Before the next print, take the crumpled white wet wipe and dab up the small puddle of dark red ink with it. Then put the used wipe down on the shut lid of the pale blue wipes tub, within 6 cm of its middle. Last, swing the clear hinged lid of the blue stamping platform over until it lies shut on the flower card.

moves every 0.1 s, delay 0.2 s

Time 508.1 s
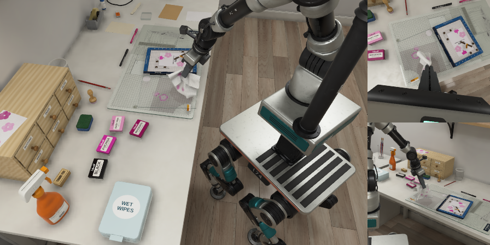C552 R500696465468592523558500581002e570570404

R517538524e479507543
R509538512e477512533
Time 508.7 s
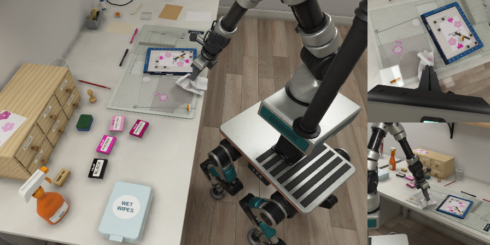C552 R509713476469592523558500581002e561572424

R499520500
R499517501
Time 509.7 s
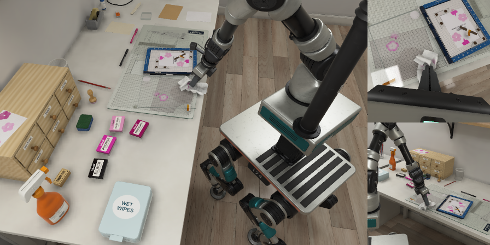C552 R509722476468592523558500581002e550581418

Re508492528
Re507493526
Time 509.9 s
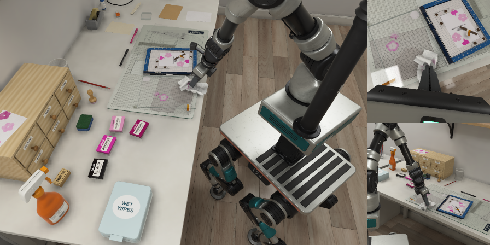C552 R509722476468592523558500581002e551580420

Re506495524
R501494499
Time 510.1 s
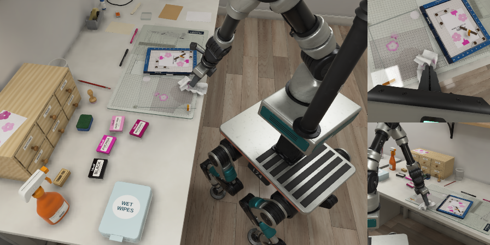C552 R508722476468592523558500581002e552578425

R501480499
R500460498
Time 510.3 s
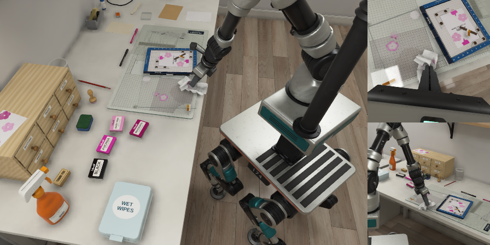C552 R508722476468592523558500581002e554577428

R499440497e570459535
R494430488500498500500e577461529
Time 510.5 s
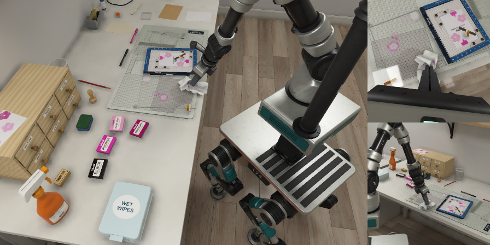C552 R509720476468592523558500581002e556575431

R489430474500495500500
R482444454500492501500
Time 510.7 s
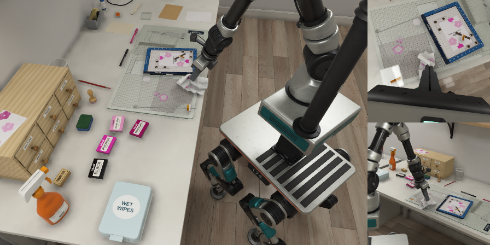C552 R508709475468592523558500581002e566569436

R476463438500489501500
R472479427500487501500
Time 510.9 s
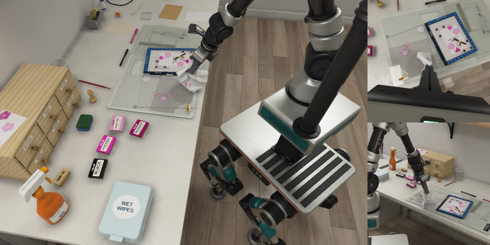C552 R506697471467592522556500583002e579563440

R470488422500487501500
R469492421500487502500
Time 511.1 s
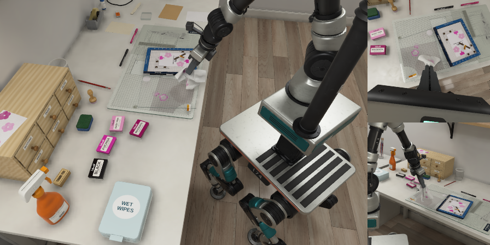C552 R504692464466592521552500585002e585560438

R470494421500487502500
R469495421500486502500
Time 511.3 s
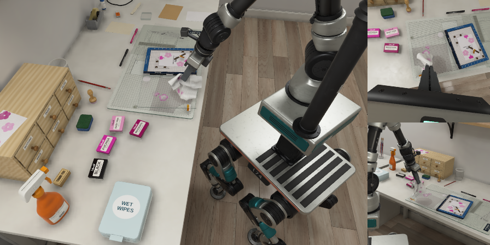C552 R499689451464591519546500589002e585560435

R469494421499486502500
R469494421499486502500
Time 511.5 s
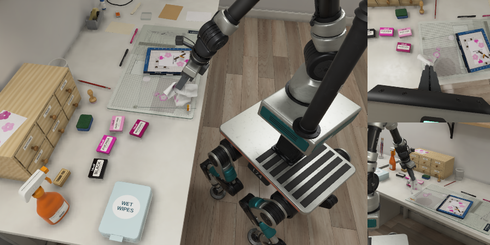C552 R492688435461591516537500593002e582561432

R470494421499486502500
R470494420500486502500
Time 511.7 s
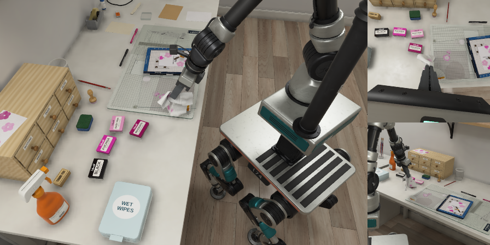C552 R487687422459591512530500595002e579562429

R470494420500486502500e474514477
R469494420500486502500
